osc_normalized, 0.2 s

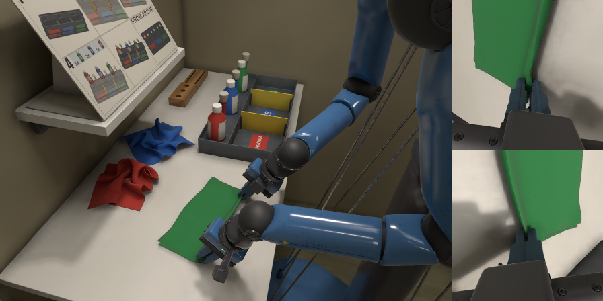R 308 -48 21, 51 -11 -85, 83 -18 53, 3. L 357 179 21, 51 -11 -85, -83 18 -52, 10. Base. Camera 213 625 704, 17 -77 -62, -97 -24 3

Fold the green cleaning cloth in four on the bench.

[-0.007, 0.004, -0.003, 0.000, 0.000, 0.000, 0.89, -0.004, -0.001, -0.003, -0.004, -0.006, 0.000, 0.83, 0.000, 0.000, 0.000]
